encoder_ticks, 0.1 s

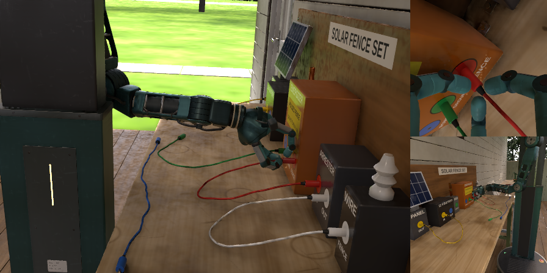R joints 110 8 84 66 -24 113, -35 -534 73, 2 -68 -74, -2 74 -68, 18, tips 0 -19 137, 14 8 136, -14 8 136. Torso joints 759. Base. Camera -1057 -337 469, 95 0 -32, 2 -100 5
3303,2142,3003,2801,1778,3334,18,0,-19,137,14,8,136,-14,8,136,759,0,0,2048

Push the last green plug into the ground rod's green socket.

3306,2133,3024,2780,1771,3357,30,0,-24,136,20,12,136,-20,12,136,759,0,0,2048
